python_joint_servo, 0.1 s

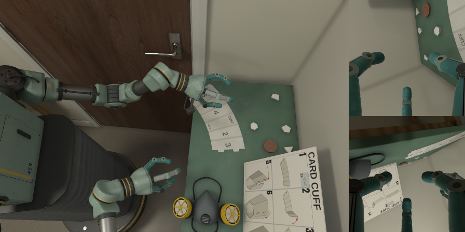R joints 73 37 -103 133 25 -94 83, 527 -69 101, 87 29 -40, 10 68 72, 58, tips 0 -37 147, 32 19 147, -32 19 147. L joints 46 9 -12 91 41 -78 43, 749 153 193, 89 -24 -38, -43 -24 -87, 84, tips 0 50 147, 43 -25 146, -43 -25 146. Torso joints 339. Base. Camera 593 -250 927, -4 43 -90, 99 -10 -9
right.servo_j([1.267, 0.644, -1.794, 2.317, 0.430, -1.642, 1.446])
right.gripper.move(0.058)
right.move_thumb(0.000, -0.037, 0.147)
right.move_index(0.032, 0.019, 0.147)
right.move_middle(-0.032, 0.019, 0.147)
left.servo_j([0.801, 0.149, -0.211, 1.593, 0.708, -1.362, 0.758])
left.gripper.move(0.084)
left.move_thumb(0.000, 0.050, 0.147)
left.move_index(0.043, -0.025, 0.146)
left.move_middle(-0.043, -0.025, 0.146)
torso.move(0.339)
base.move(0.000, 0.000, 0.000)

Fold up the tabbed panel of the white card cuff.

right.servo_j([1.291, 0.589, -1.798, 2.315, 0.557, -1.793, 1.415])
right.move_index(0.032, 0.018, 0.147)
right.move_middle(-0.032, 0.018, 0.147)
left.servo_j([0.925, 0.166, -0.310, 1.503, 0.822, -1.642, 0.676])
left.gripper.move(0.085)
left.move_middle(-0.044, -0.025, 0.146)
